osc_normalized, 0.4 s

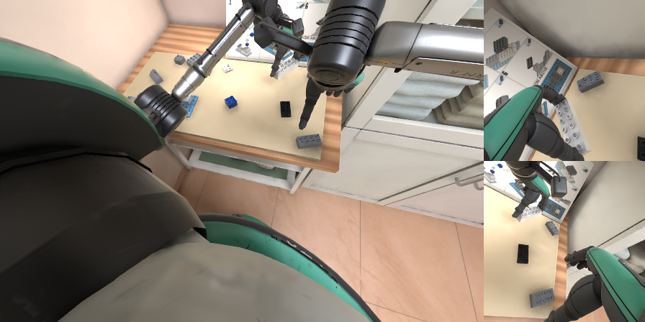R 424 82 159, 0 0 -100, 100 0 0, 96, tips 15 -12 123, 21 106 124, 4 106 125, -13 107 122, -28 104 102. L 619 247 79, 0 0 -100, -96 28 0, 91, tips 14 7 125, 24 -100 126, 7 -99 125, -10 -42 56, -22 -42 51. Base. Camera 113 39 465, 32 30 -90, 56 -82 -8

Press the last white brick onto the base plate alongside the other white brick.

[0.000, 0.000, 0.000, 0.000, 0.000, 0.000, -1.00, 0.000, 0.000, 0.000, 0.000, 0.000, 0.000, 0.000, 0.000, 0.000, 0.000, 0.000, 0.000, 0.000, 0.000, 0.000, -0.407, 0.347, 0.011, -0.006, 0.000, -0.306, -0.59, 0.000, 0.000, 0.000, 0.000, 0.000, 0.000, 0.000, 0.000, 0.000, 0.000, 0.000, 0.000, 0.000, 0.000, 0.000, 0.000, 0.000, 0.000]
